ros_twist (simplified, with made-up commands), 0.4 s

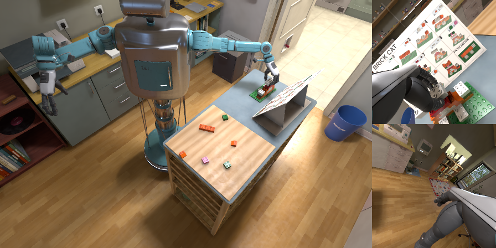R 476 -318 442, 0 0 -100, 100 0 0, 96, tips 15 -12 123, 21 106 124, 4 106 125. L -83 712 123, 0 0 -100, -70 -71 0, 27, tips 15 -25 124, 24 -67 125, 6 -68 125. Base. Camera 1047 257 1099, -60 -5 -80, -8 100 -1

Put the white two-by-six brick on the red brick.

right_twist: {linear: {x: 0.000, y: 0.000, z: 0.000}, angular: {x: 0.00, y: 0.00, z: 0.00}}
right_gripper: {position: 0.096}
right_thumb: {thumb_x: 0.000, thumb_y: 0.000, thumb_z: 0.000}
right_index: {index_x: 0.000, index_y: 0.000, index_z: 0.000}
right_middle: {middle_x: 0.000, middle_y: 0.000, middle_z: 0.000}
left_twist: {linear: {x: -0.004, y: 0.002, z: -0.033}, angular: {x: 0.00, y: 0.00, z: 0.00}}
left_gripper: {position: 0.013}
left_thumb: {thumb_x: 0.000, thumb_y: 0.000, thumb_z: 0.000}
left_index: {index_x: 0.000, index_y: 0.000, index_z: 0.000}
left_middle: {middle_x: 0.000, middle_y: 0.000, middle_z: 0.000}
cmd_vel: {linear: {x: 0.000, y: 0.000}, angular: {z: 0.000}}
